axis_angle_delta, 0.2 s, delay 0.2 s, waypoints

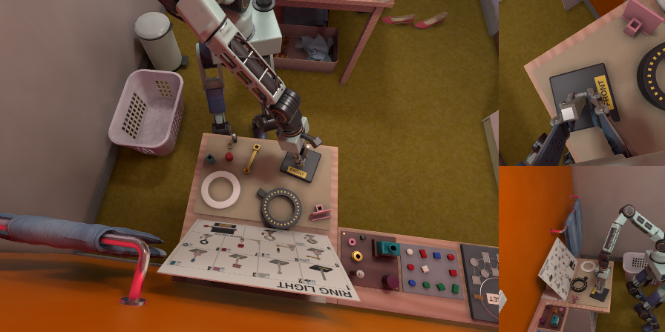R 540 135 835, 19 28 -94, 82 -58 0, 21. Base. Camera 831 -93 1648, -35 5 -94, 20 98 -2

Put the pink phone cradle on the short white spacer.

position: 0.0 0.0 0.0; gripper: 3.3
base: 0.0 0.0 0.0
